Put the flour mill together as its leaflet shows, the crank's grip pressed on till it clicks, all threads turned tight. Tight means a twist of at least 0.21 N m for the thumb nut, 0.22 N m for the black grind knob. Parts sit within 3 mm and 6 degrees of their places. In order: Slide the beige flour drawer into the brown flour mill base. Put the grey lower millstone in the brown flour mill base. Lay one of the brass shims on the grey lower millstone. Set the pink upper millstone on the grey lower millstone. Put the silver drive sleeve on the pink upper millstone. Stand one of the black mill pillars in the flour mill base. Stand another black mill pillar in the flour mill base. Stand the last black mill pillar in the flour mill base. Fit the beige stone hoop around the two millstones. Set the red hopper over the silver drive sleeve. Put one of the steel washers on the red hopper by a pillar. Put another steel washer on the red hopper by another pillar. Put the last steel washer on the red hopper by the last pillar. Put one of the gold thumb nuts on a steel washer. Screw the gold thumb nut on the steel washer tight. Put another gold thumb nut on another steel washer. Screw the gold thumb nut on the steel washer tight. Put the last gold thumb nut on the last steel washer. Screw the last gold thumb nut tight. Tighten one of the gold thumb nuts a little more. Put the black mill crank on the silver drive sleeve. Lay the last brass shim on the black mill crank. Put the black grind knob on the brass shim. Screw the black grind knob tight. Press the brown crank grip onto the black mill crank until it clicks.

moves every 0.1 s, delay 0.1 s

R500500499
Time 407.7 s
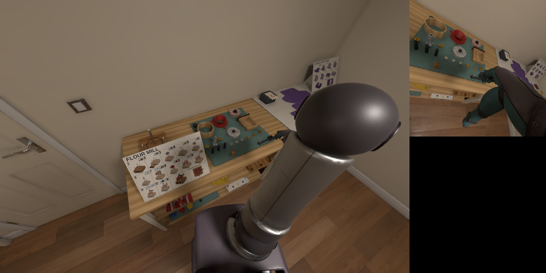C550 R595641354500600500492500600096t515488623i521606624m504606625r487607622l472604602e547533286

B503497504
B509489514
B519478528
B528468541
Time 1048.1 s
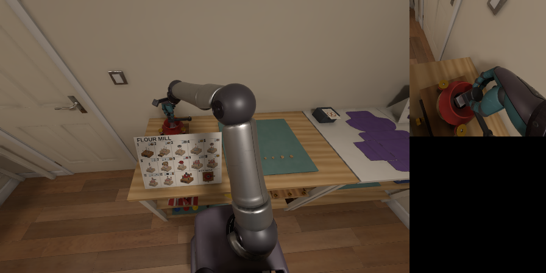C549 R451631402500600499439501579027t515525624i524566625m507567625r490540560l479540554e517549313

R501498499500540499500t502517496i498492498m499491497r500501498l500501498
R501498499500541499500t501514497i499493498m500493498r500501498
R501498499501541499500t501511498i499495499m500494499
R501498498501541499500t501509498m500495499r499501499l500501499
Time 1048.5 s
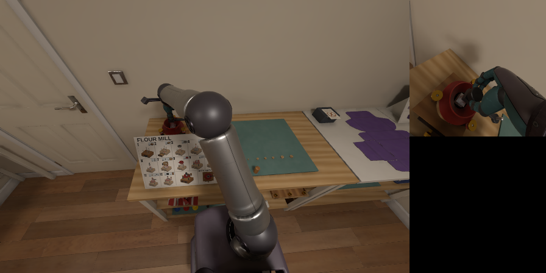C550 R445630402500600499479501598027t515524624i524566625m506567625r490541558l479541552e497548305

R501498498500541500500t501508498i499496499m500496499
R501498499500541500500t501506499i499497499r499502499
R501498499500541500500t501505499m500497499r500501500l500500501
R501498498500540499500t501506499m500496498r500500501
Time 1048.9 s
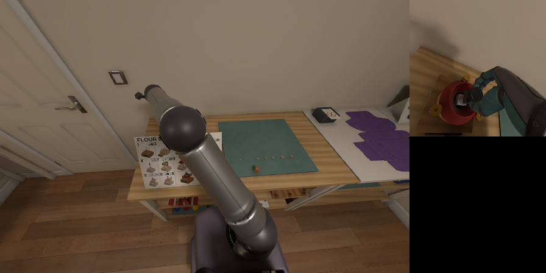C550 R445630402499600499524501597029t514524624i524567625m506568626r490542556l478542551e484553300

R501498498500540499500t501508498i499496499m500495498r500500501
R501498498500540500500t501510498i499495499m500494498
R501498498500538500500t501512498i499494499r500501499l500500499
R501498498500528500500t501513497i499493498m500492497
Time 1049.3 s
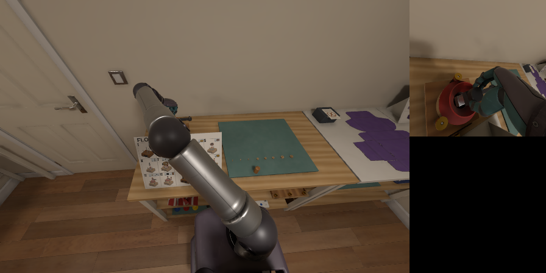C550 R445630402500600500564500577029t514524624i524567625m506568625r490542557l478541552e475564304

R501498498500516500500t501510498i499494499m500494498
Rt501503499i500498499m500498499l500500501
R501498498499497500500t500498500i500501500m500501500r500499501
R501498499499478500500t500496500i500503500m500503500
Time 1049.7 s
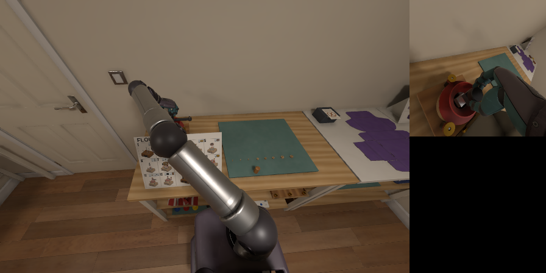C550 R445630402500600500581500559029t514524624i524567626m507569626r490543556l478541551e472572308

R501498499500458500500t500494500i500505500m500505500
R502499498500443501500t501493500i500508500m500508500r500500503l501498502
R503500498500435501500t501496500m500505500r500499504l501499503
R502500498500432501500r500499503l501498505
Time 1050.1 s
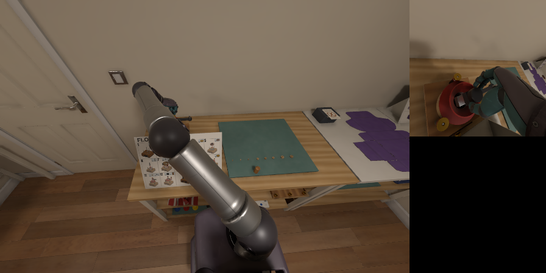C550 R445629402500600499556501583040t514519624i524573626m507574626r490542558l478541553e477562303

R501500498501430501500i500501500r500500502
R501500498501432501500r500500502l501499504
R501499498502434501500l500500502
R501497499502436501500r500500502l500500502
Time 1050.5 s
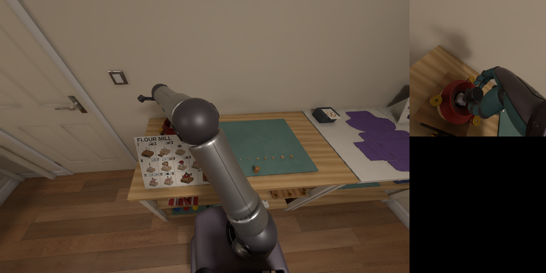C550 R445630402500600498483503599045t515517624i524577626m507577626r490541562l478539558e495548304

R501496500501436502500r500500502e574514553
R502496500501435502500r500500502e567529557
R502496501500433503500
R503495501500432503500r500499501
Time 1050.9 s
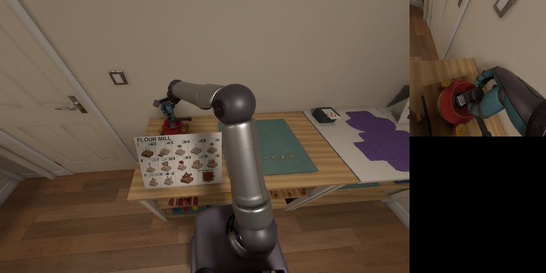C549 R450632401502600499423503564045t515517624i524577626m507577626r490541564l478539559e522552319

R503496501500431503500r500499501
R504498500500442503500
R505500500499462502500
R504500499
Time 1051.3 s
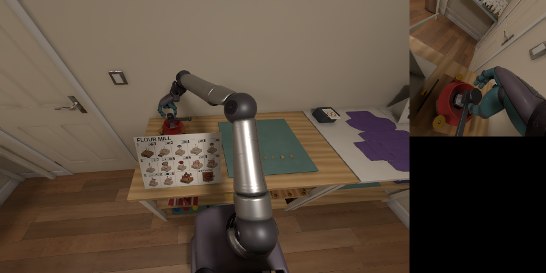C549 R450630402501600500400501495045t515517624i524577626m507577626r490540566l478539560e529569335

hold
hold
hold
Rt500505500i500494500m500494500
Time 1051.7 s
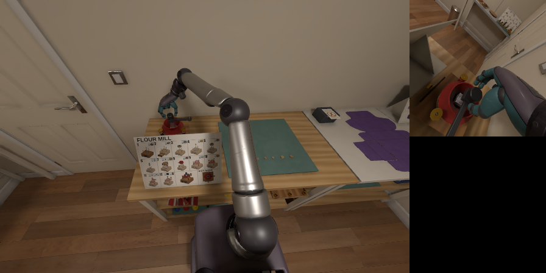C549 R451630402500600499402500480045t515517624i524577626m507577626r490540566l478539559e527574338

R501499498501503501500
R501499498501513501500t500505500i500494500m500494500
R502499498501525500500t500504500i500495500m500495500
R502499498500535500500t500504500
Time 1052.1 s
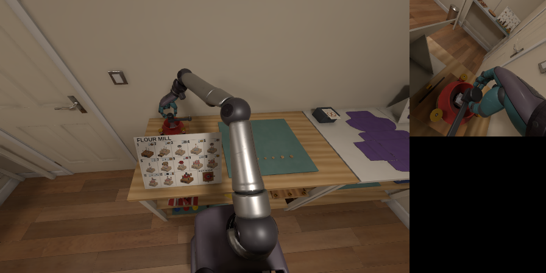C549 R451631401500600500401500483035t515521624i524571626m507571626r490540566l478539559e528573337

R502499499500539500500t500504499i499498499m499498499
R501499499500540500500t501511497i499495498m499495497r500500498l501501498
R501499500501539500500t502519495i499491498m499491496r500500497
R501498499501532501500t503520494i499490497m500490496l501501497
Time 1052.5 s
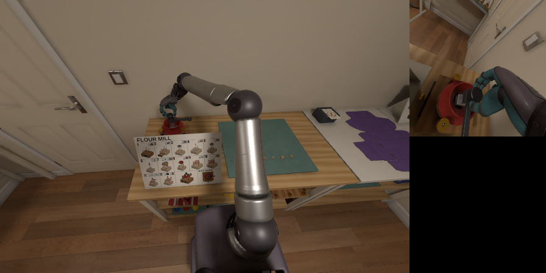C549 R451631401500600499403500523030t514524624i524568625m506569625r490540565l478539559e531561330

R502497499501524501500t502521495i499490498m500489497r500500497
R502497499501517501500r500500497l500500498
R502497499500514500500l500500498
R501498499500514500500r500500497l500500498
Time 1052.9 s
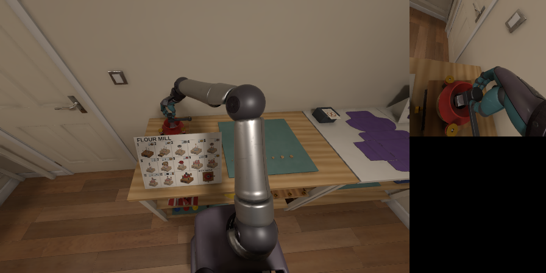C549 R451631402499600500415499552027t515525624i524566625m506568625r490540562l479540556e528554322

R501498499500515500500t502516496i498492498m500491497l500501498
R501498499500522499500t502512497i498494499m500493498r500501497l500501498
R501499499500530499500t501510498i499495499m500494498l500501498
R501499499500536499500t501508498i499496499m499495498r500501498l500501498
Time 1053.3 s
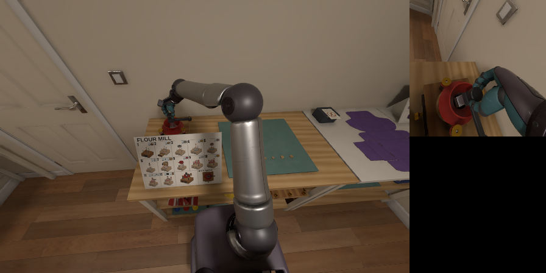C549 R451631402499600500425499566027t515525624i524567625m507568625r490540559l478541553e524551318

R501499499500539500500t500507499m499496499r500501498l500501498
R501499499500540500500t501506499
R502498499500541500500t501508498m500495498r499502499
R502498499500541500500t501510498i499495499m500494498
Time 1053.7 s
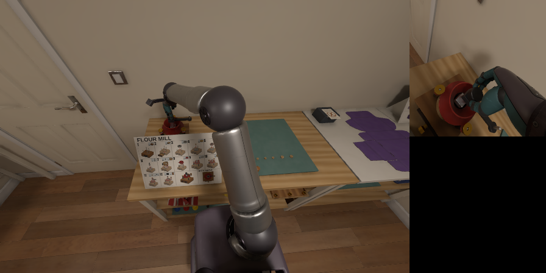C550 R445630402500600500457500590028t515524624i524567625m506568625r490542556l478542551e504547309

R502498499501541500500t501511498
R501498498501541500500t501513497i499493498m500493498
R501498498501541499500t501511497i499494498m500494498
R501498498500540499500t501508498i500495498m500495498
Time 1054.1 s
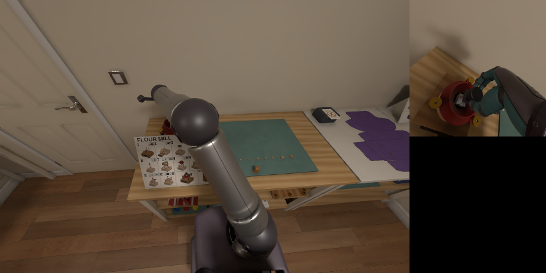C550 R445630402499600500502500600028t515524624i524567625m506568625r490543556l478542551e490550301

R501498499500540500500i500496499
R501498498500540500500t500509498i499495499m500494498
R501498498500541500500t501512497i499493499m500493498
R501498498500541500500t501513497
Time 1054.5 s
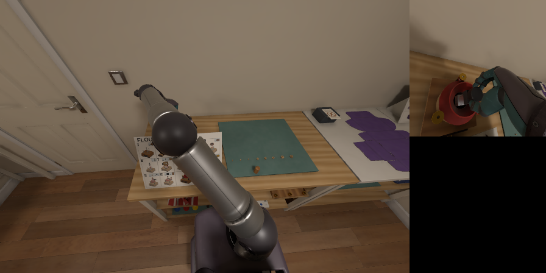C550 R445630402500600500545500589028t515524624i524567625m506568625r490543556l478542551e479558301

R501498498500538500500
R501498498500528500500t501512497
Rt501509498i499495499m500494498
Rt500503500i500498500m500498500
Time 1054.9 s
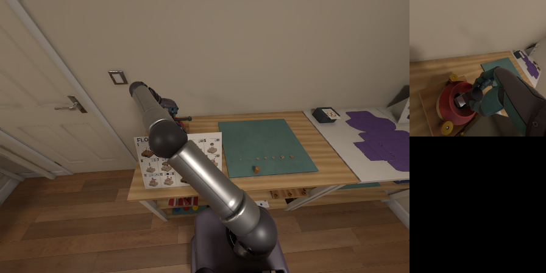C550 R445630402500600501579499561028t514525624i524567625m506568625r490543556l478542551e473571308

R501498498499497501500t500499500i500501500m500501500
R501498499499479501500t500497500i500503500m500503500
R502499499500458500500t500495500i500505500m500505500
R502499498500442500500t501492500i499509499m500508499r500498504l501498503
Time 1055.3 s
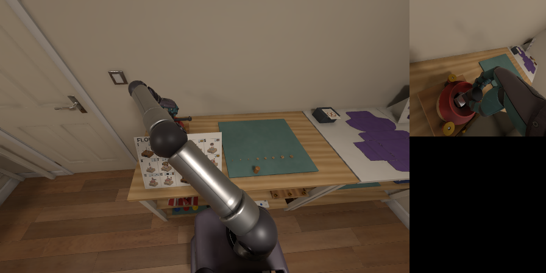C550 R445630402500600500578500563032t514523624i525569626m506570626r490543556l478542551e473570307

R502499498501434500500t501496500i499507499m500506499r500499503l500499503
R502500498501432500500i499504500m500503500r500498507l500499504
R501500498501431500500r500500504l500499502
R501500498501432500500m500499500r500500504l501498504
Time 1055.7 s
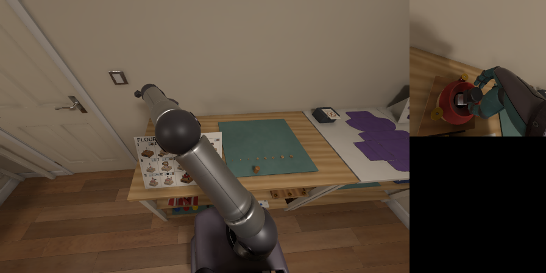C550 R445630402500600499522501598045t515517624i524577625m507577625r490541560l478541554e485553301

R501498498501434501500r500500502
R501497499501435501500r500500502l501499504
R501496500501436502500r500500502l501500502
R501495500501435502500r500500502
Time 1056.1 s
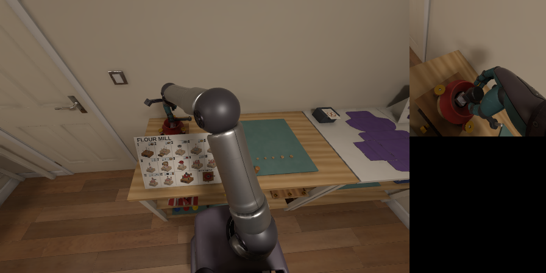C550 R445631402502600499442502582044t515517624i524577626m507576625r490541564l479539559e512548315

R502495500501434503500r500499501
R502496501501432503500r500499501
R503497501500431503500
R504498501500442502500
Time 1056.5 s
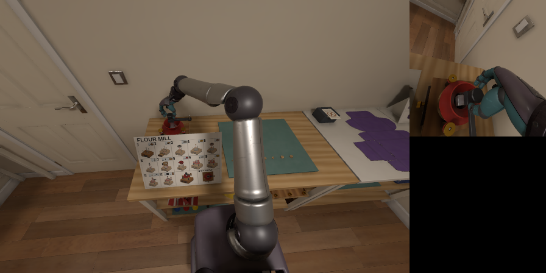C549 R450631401502600500405502532044t515517624i524577626m507576625r490540566l479539559e529558327

R505499500500462502500
hold
hold
hold
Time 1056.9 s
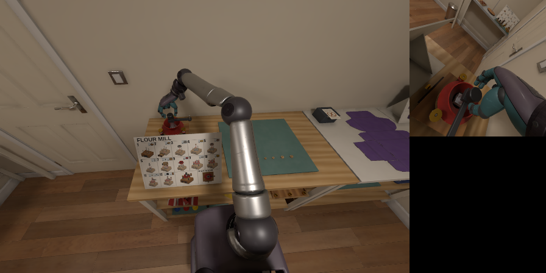C550 R445629402499600501402500480044t515517624i524577626m507576625r490540566l479539559e522572338

R501500499
Rt500505500i500494500m500495500
R500500499499500499500
R500500499499503499500i500494499
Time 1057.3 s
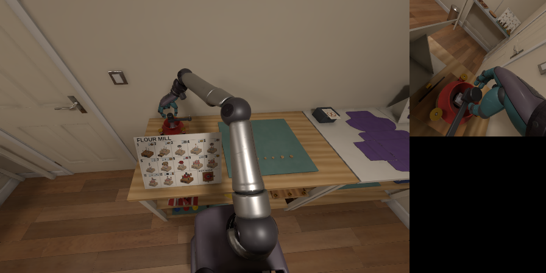C549 R451631402499600501402499480039t515519624i524574626m507574625r490540566l479539559e527574338

R500500499499513499500t500503500i500495500m500495500
R501500499500525500500t500499500i500499500m499500500
R502499498500534500500t500505499i500498499m500498499r500500499
R502499498500539500500t501513497i499495498m500496498r500500497l500500498
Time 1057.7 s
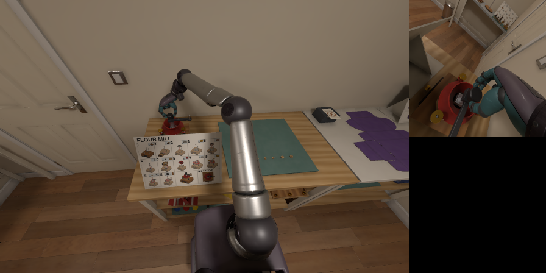C549 R451631402501600499400501491033t515521624i524569625m506569625r490540566l479539559e529571336

R502499499500540500500t502521495i499491498m500491497
R501499499500540500500t502520495i499491498r500500497l501500497
R501498499501540500500t503520495i499489498m499491498r500500497
R501498499501540500500t503521495l501501497
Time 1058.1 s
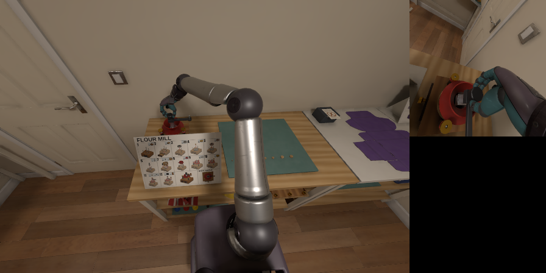C549 R451631401501600499406501534028t514525624i523567625m506568624r490540563l479539557e530559327

R501498499501541500500t503521494r500500497
R501499499501541500500l500500498
R501499499500541499500t503520494r500501497l500500498
R501499499500539499500t503519495i499491497l500500498
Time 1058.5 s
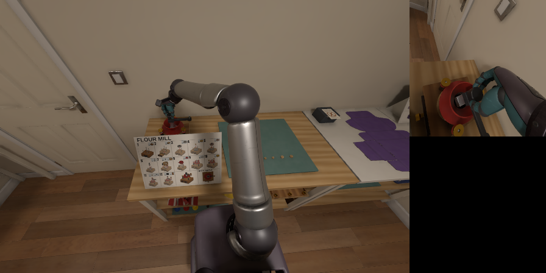C549 R451631402500600499430501572027t514525624i524566625m506568625r490540560l479540554e521550316

R501498499500532499500t503517495m500492497r500501497l500501498
R501498499501524499500t503517496i499492498m500493498
R501498499501517499500t503516496r500501498l500501499
R501498499501514500500l500501499
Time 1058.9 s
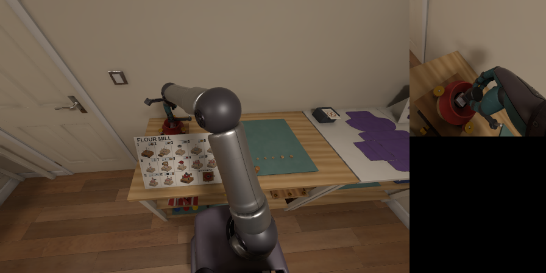C550 R445630402500600499462501592027t514525624i524566625m506568624r490541557l479540552e503547308

R501498499500514500500t502510498i499494499m500496499r500501499
R501498499500515500500i499495499r499502499
R501499499500522499500l500501500
R501499499500530499500t502510498
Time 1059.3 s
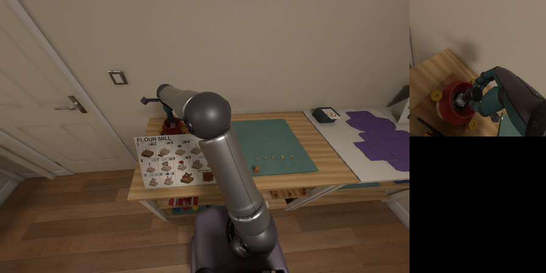C550 R445630402500600500477500597028t515524624i524567625m506568625r490542556l478541551e497547305

R501499498500536499500t502509498
R501499499500538500500
R501498498500532500500t502511498
R501499498500524500500t502513497i499493498m500494498
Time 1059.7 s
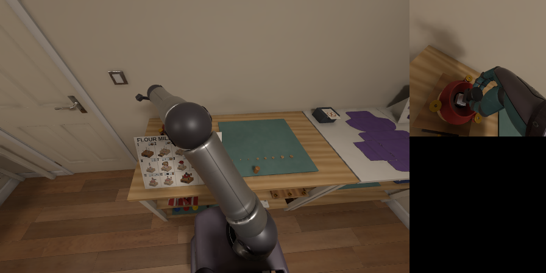C550 R445630402500600499512501599028t515524624i524567625m506568625r489543556l478542551e487552301

R501499498500517500500t502515496i498492497m500493497
R501499498500514500500
R501498498500514500500i498492498
R501498499500514500500t502518495i499489497m500491497
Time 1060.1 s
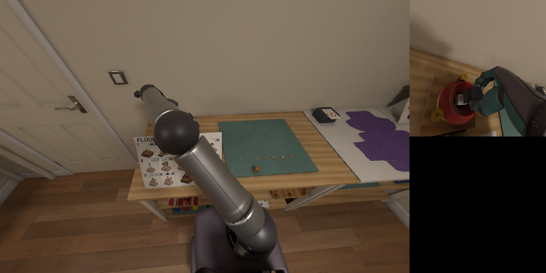C550 R445630402500600499536501593027t515525624i523567625m506568625r489543556l478542551e481556300

R501498499500513499500t502519495
R501498499500513499500i499488497m500490497
R501498499500513500500t502520494
R501498498500513500500i498489497
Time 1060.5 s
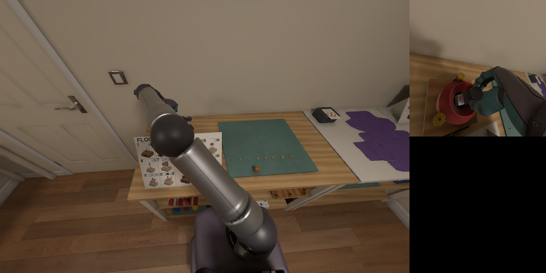C550 R445630402501600499550500587027t515526624i524567625m506568625r489543556l478542551e478560302

R501498498500513500500t503518495i498490497m500491497
R501498498500515500500t503517496m500492497
R501498499500522500500t502516496i498491498
R501498499500528500500t502515496
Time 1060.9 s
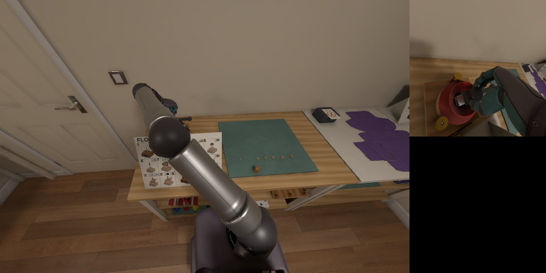C550 R445630402501600500562500578027t515526624i524567625m506568625r489543556l478542551e475563303

R501498499500524500500t502514497
R501499498500515500500t501510497i499493498m500495498
Rt501504499i500498499m500498499
R501498498t500499500i500501500m500501500
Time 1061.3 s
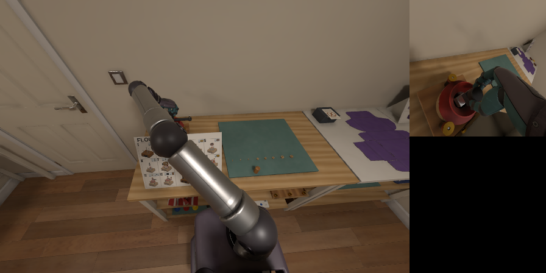C550 R445630402501600500580500560028t515525624i523567625m506568625r489543556l478542551e473572309

Rt500497500i500503500m500503500
Rt500495500i500505500m500504500
R502499499500499500500t501493500i500508500m500507500r500498504l501498503
R502500499500495500500r500499503l501497504
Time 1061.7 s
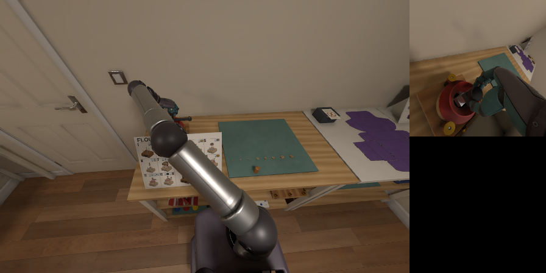C550 R445630402501600500581500559034t514522624i524571625m506572625r489543556l478542551e472572309

R502500499500478501500i500503500m500503500r500498507l500499504
R502499499500459501500t500499500r500499504l500499502
R502498498500443501500l500500502
R502498498500435501500r500500502
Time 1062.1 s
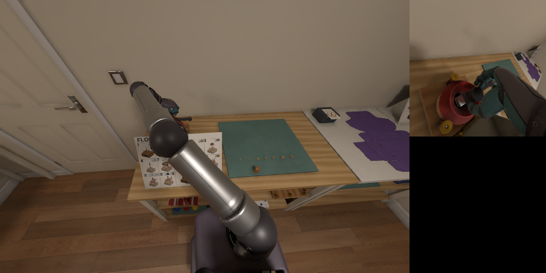C550 R445630402500600499569500573045t515517624i524577625m506577625r490541562l478540555e475566305

R501499498500432501500r500500502l501500502
R501500498500431501500
R501499498501432501500r500500502l501500502
R501498499501434501500
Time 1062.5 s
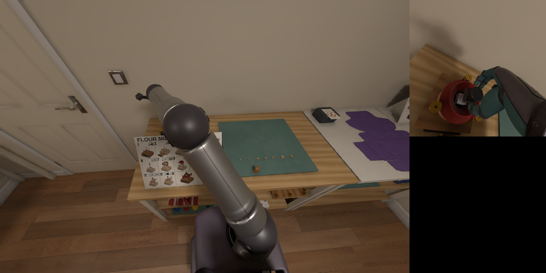C550 R445630402501600497502503600045t515517624i524577625m506577625r490541564l478540557e489551302

R501496499502435502500l500500502
R501496500501436502500r500499501
R501495500501435503500
R501495501500434503500
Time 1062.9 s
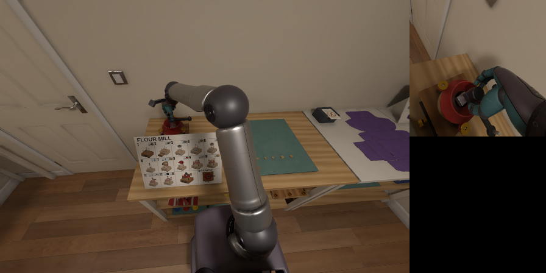C550 R445631401502600498435503576045t515517624i524577625m506577625r490541566l478539559e512548315

R502495501500432503500
R503496501500431503500
R504497501499442503500
R504499500499462502500
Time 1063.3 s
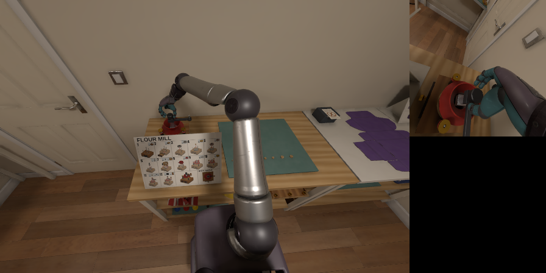C549 R450631401502600500401502512045t515517624i524577625m506577625r490540566l478540559e529564332

hold
R503499498
hold
hold
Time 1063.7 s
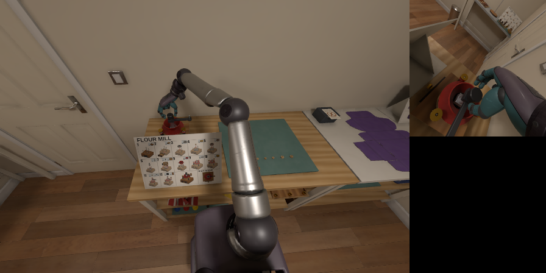C550 R445630402501600500402500479045t515517624i524577625m506577625r490540566l478540559e521573338

R502499499500501501500t500505500i500495500m500495500
R502499499500503501500
R502499499501513501500i500495500m500495500
R502499499501525500500t500503500i500495500m500495500
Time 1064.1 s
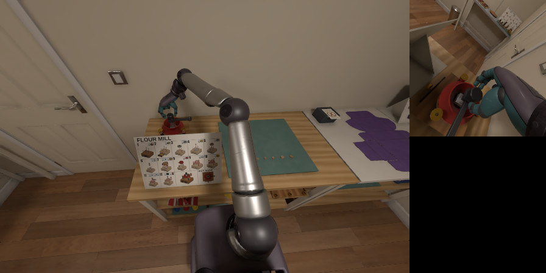C549 R451631401500600499402500480038t515520624i524573625m506573625r490540566l478540559e527574338

R502499499500535500500t500503500i500495500m500495500
R501498499500539500500
R501499499500540500500i500499500m500499500
R501499499500540500500t501511498i499495499m500495498r500501498l501500498
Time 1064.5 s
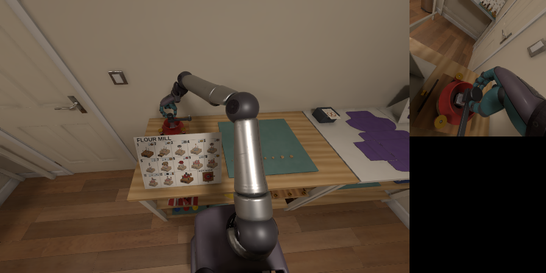C549 R451631401500600499401500512031t515523624i524568625m506569625r490540566l478540559e531564332

R502499499501540500500t502520495i498491498m500491497r500500497
R502498499501540500500t503521494i498490497m499490496l501500497
R501498499501540500500t503522494i498488497m499488496r500500497
R501498499500541500500r500500497l501500498
